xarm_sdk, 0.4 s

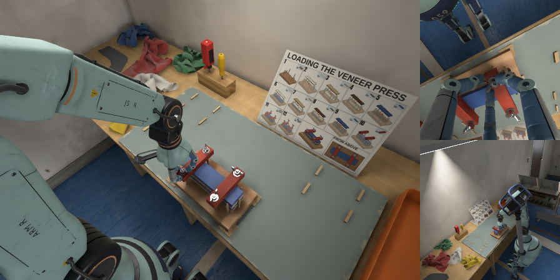R 268 47 153, 0 -1 -100, 87 50 -1, 25, tips 0 -20 147, 17 9 146, -18 11 147. Base. Camera 91 -270 741, 43 43 -79, 64 -76 -7
arm.set_servo_cartesian([267.6, 46.9, 153.4, -179.7, 0.2, 120.0])
arm.set_gripper_position(148)
arm.move_thumb(0.0, -20.3, 147.1)
arm.move_index(17.4, 9.1, 146.2)
arm.move_middle(-18.1, 10.9, 146.9)
base.move(0.0, 0.0, 0.0)

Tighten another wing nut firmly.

arm.set_servo_cartesian([266.6, 53.0, 153.4, -179.7, 0.4, 84.5])
arm.set_gripper_position(143)
arm.move_thumb(0.0, -20.4, 147.1)
arm.move_index(16.5, 13.7, 147.0)
arm.move_middle(-16.5, 8.1, 146.0)
base.move(-0.1, -0.1, 0.0)
